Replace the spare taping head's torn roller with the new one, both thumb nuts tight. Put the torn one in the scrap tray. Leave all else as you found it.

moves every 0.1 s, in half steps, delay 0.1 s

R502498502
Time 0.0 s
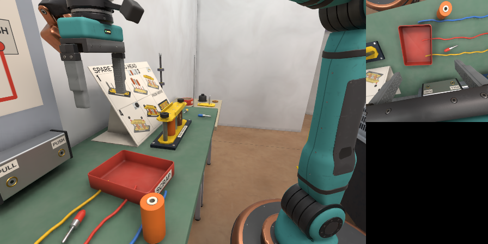C520 R467524340500600500481500402110

E510503
E535509
E570519
E602527
E622533
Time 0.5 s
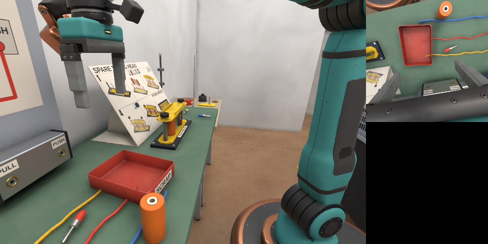C520 R467524340500600500481500402110

E623533
E605528
E571519
hold
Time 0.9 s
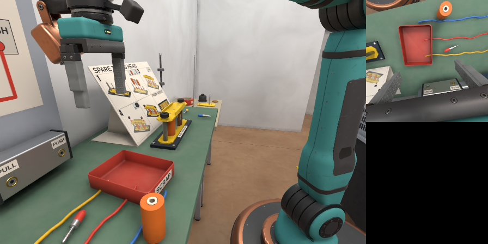C520 R467524340500600500481500402110

hold
hold
hold
hold
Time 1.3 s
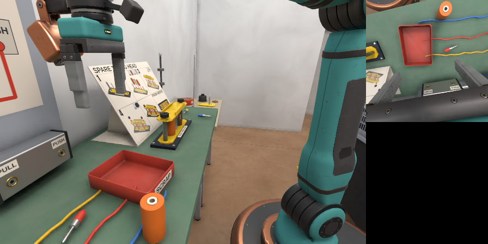C520 R467524340500600500481500402110

hold
R511502522500514500460
R520506547500532500460
R531512579500564500460
R540516599501588502461
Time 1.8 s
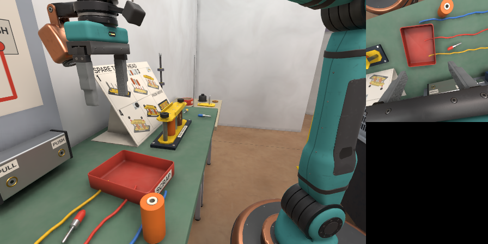C520 R470525346501600500465500406066

R540518607501606502500
R539520604501614502500
R537520595500616500500
R536522591500618500500
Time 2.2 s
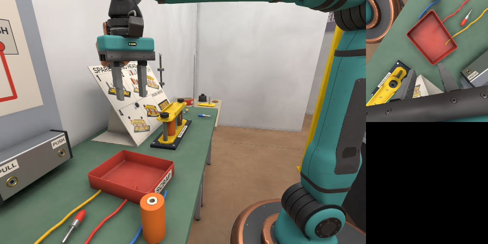C520 R476529364500600500415500448045

R534522589500618500500
R534524589503618499500
R533528588502616498500
R536532591502616498500
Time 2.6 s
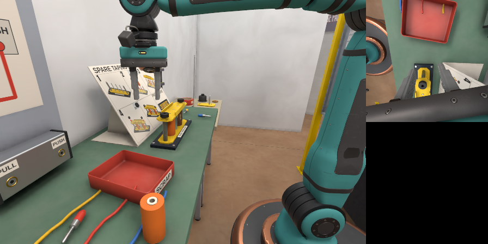C520 R482533379500600500401500515045

R537540593502616500500
R537552595502612499500
R530564579502596499500
R523572558500574500500
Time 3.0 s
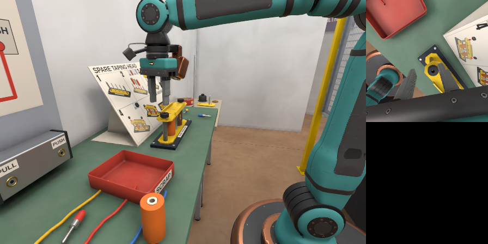C520 R487542395500600500432500573045

R514568532500544500500
R508554513
R504530505
hold
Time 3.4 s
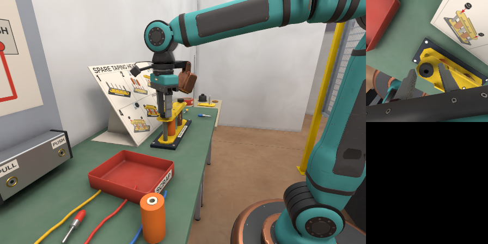C520 R489552399500600499448501585045

hold
R501498498
hold
hold
hold
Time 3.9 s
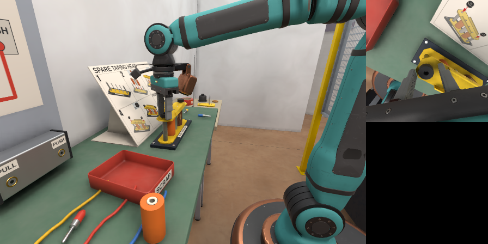C520 R489553399500600500447500585045

R503496499
hold
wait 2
R503498499502500501460
R503498499502500501460
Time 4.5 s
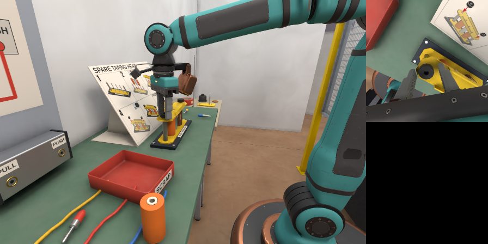C520 R489552399500600500447500585044

R503498499500500500460
R502498501500500500471
R502498501500492500500
R502498501500454500500
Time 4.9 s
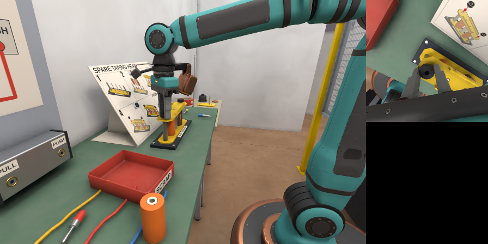C520 R489552399500600500447500585029

R502498501500410500500
R502496501500376500500
R503496500500366500500
R502496499500362500500
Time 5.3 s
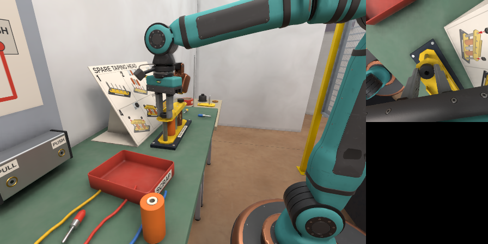C520 R489552399500600500407500538028

R504496498500362500500
R504496499500362500500
R504496498500362500500
R504496499500362500500
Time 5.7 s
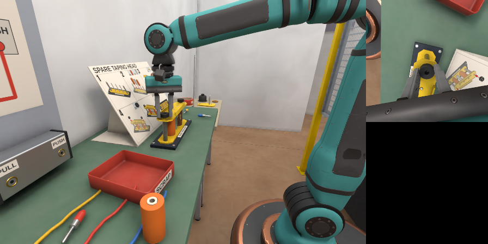C520 R489552399500600500410500457029

R505496498500362500500
R506496499500364500500
R507496499500364500500
R506496499500362500500
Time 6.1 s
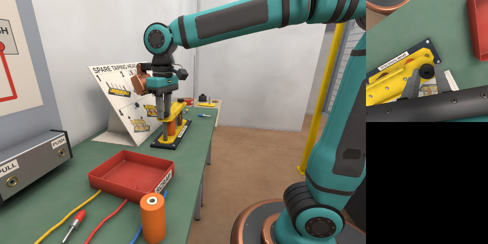C520 R489552399500600500470500405029

R506496500500362500500
R506496499500362500500
R506496501500362500500
R506496502500362500500
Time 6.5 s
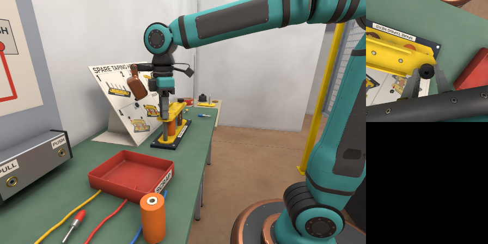C520 R489552398500600500550500414029

R506496501500362500500
R506496503501362499500
R507496503502362499500
R505496502502364499500
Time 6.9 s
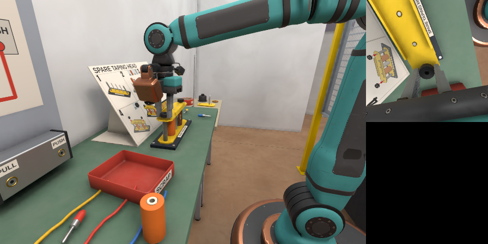C520 R489552398500600499598500479028

R505496503502364500500
R504496502502364500500
R504496503502370500500
R503496503502408501500
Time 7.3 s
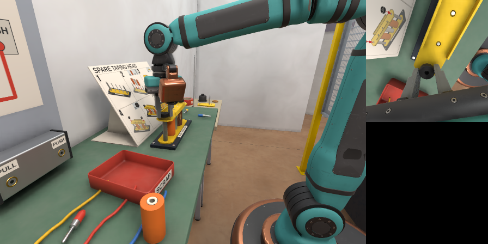C520 R489552398501600500588500548029

R503496502502452501500
hold
hold
hold
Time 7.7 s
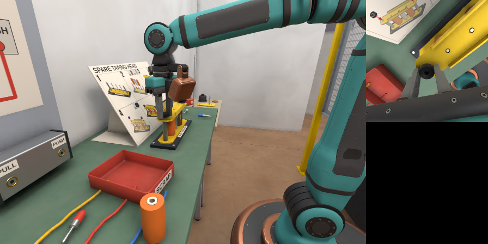C520 R489552398500600500569500573028

R501496501500500500510
R501496501500500500509
hold
hold
R503498500501508501500
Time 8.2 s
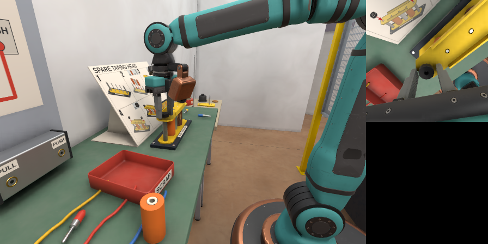C520 R489552398501600500568500573037

R503498500501546501500
R503498500500588500500
R501498499500620500500
R500498500500632500500
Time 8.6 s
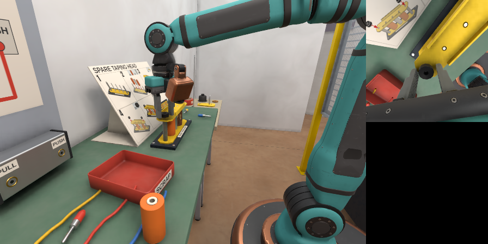C520 R489552398500600500583500556038

R500498500500634500500
R502498500500634502500
R502498500500634502500
R504498499500634502500
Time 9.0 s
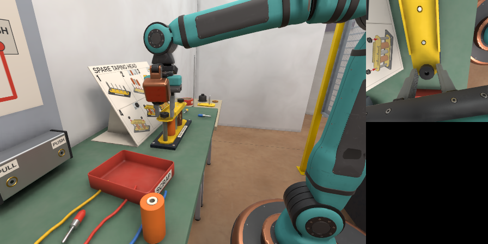C520 R489552399500600500596499470038

R502498499500634500500
R502498499500634500500
R501498499500634500500
R503498499500634500500
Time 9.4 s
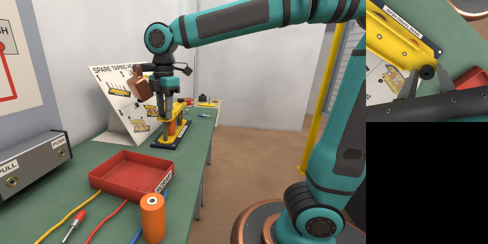C520 R489552398500600500544500410038

R503498499500634500500
R502498500500634500500
R502498500502634502500
R502498500502632501500
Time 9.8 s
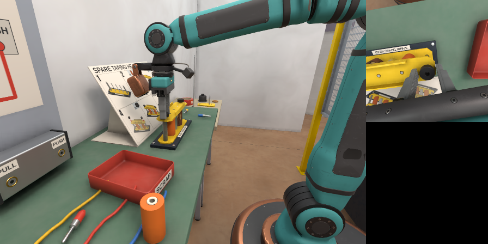C520 R489552398500600499466499406038

R502498499500632500500
R502498499500634500500
R500498500500634500500
R503498499500634500500
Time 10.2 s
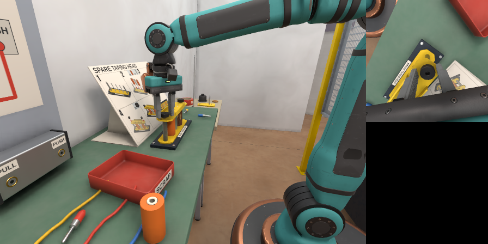C520 R489552398500600500409500459038

R502498501500634500500
R502498500500634500500
R502498500500634500500
R502498499500634500500
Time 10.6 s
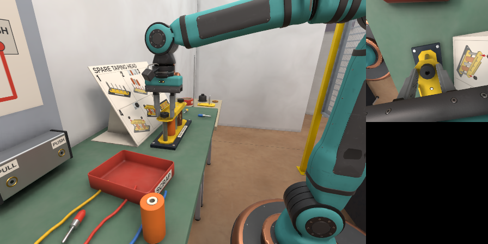C520 R489552399500600500407500538038

R502498499500634500500
R502498499499626498500
R501498498498588499500
R502498501500546500500
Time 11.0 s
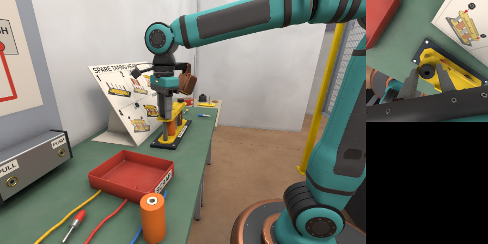C520 R489552398500600500461500592038

hold
hold
hold
R502498499500498500462
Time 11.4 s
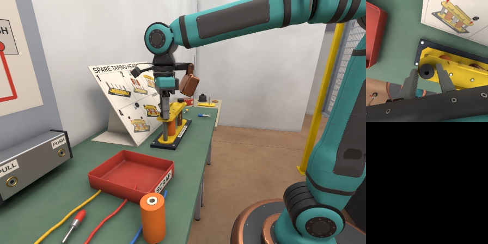C520 R489552399500600500472500596037

hold
hold
hold
R502496499500492500500
R502496499500456500500
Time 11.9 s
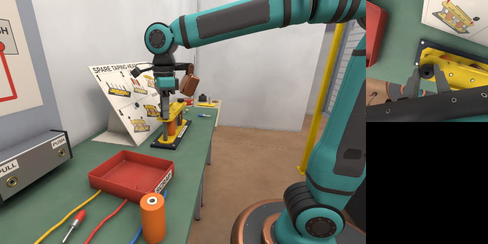C520 R489552398500600500471500596028

R501496498500412500500
R501496498500380500500
R501496498500368500500
R501496498500366500500
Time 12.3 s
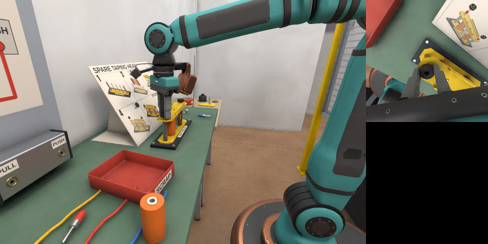C520 R489552399500600500429500570028

R503496498500366500500
R503496496500366500500
R503496497500366500500
R504496498500364500500
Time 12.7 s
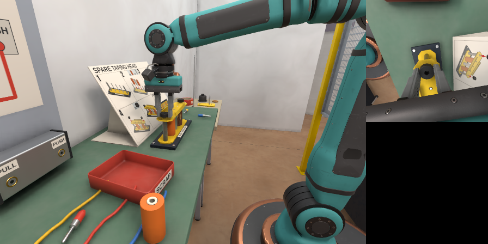C520 R489552399500600500400500497027

R504496497500364500500
R503496497500364500500
R505496496500366500500
R506496497500366500500
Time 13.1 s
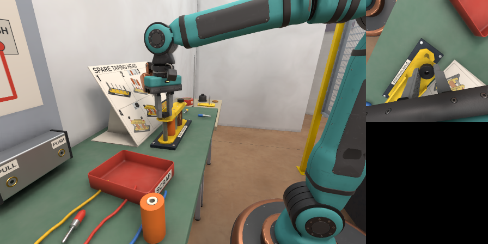C520 R489552399500600500433500426027

R503496498500366500500
R504496498500366500500
R504496499500366498500
R504496498500366498500
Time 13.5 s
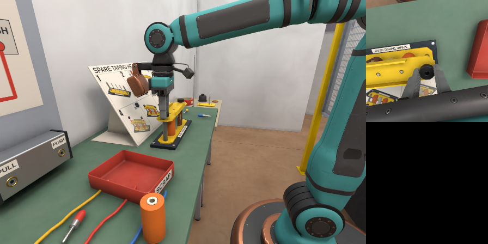C520 R489552398499600500507500400027

R504496499500366498500
R503496497501364498500
R504496498501364498500
R504496499500366500500
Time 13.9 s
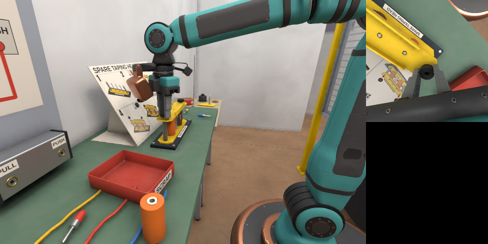C520 R489552398500600500577500436027

R503496498500366500500
R504496498502366499500
R504496497502364500500
R504496498502366500500
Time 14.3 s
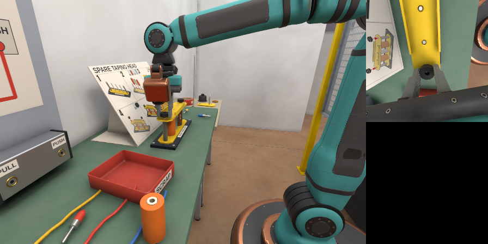C520 R489552398500600500599500511027

R502496498500372500500
R503496497500410500500
hold
R503496497500486500500
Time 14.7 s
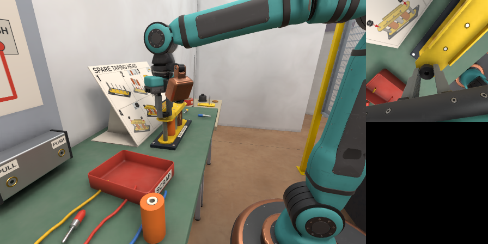C520 R489552398500600500571500571027

hold
hold
R503496497500500500511
hold
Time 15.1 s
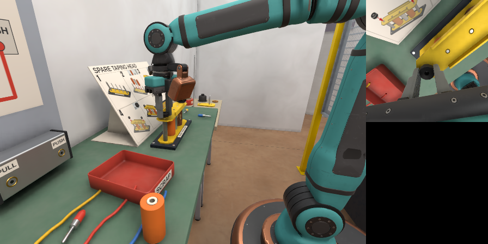C520 R489552398500600500569500573028

hold
hold
R501498501500508500500
R503498500500546500500
